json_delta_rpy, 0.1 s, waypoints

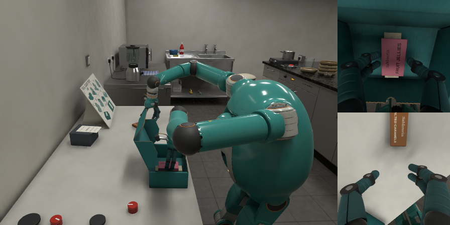R 488 -347 92, 10 -11 -99, -70 -71 0, 64, tips 0 -41 145, 12 40 147, -12 40 147. L 385 32 44, 15 0 -99, -2 -100 0, 58, tips 0 38 145, 12 -37 146, -12 -37 146. Base. Camera 426 954 636, -4 -93 -36, -100 3 2

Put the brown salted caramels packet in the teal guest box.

{"right": {"position": {"x": 29.1, "y": -30.9, "z": -10.0}, "rotation": {"roll": 0.0, "pitch": -0.1, "yaw": -1.1}, "thumb": {"thumb_x": 0.0, "thumb_y": -0.3, "thumb_z": 0.0}, "index": {"index_x": 0.0, "index_y": 0.4, "index_z": 0.0}, "middle": {"middle_x": 0.0, "middle_y": 0.4, "middle_z": 0.0}}, "left": {"position": {"x": -10.0, "y": 0.3, "z": 40.0}, "grip": 0.52, "thumb": {"thumb_x": 0.0, "thumb_y": 4.3, "thumb_z": -0.1}, "index": {"index_x": 0.0, "index_y": -2.5, "index_z": 0.0}, "middle": {"middle_x": 0.0, "middle_y": -2.5, "middle_z": 0.0}}, "base": {"forward": 0.0, "left": 0.1, "turn_left": 0.0}}
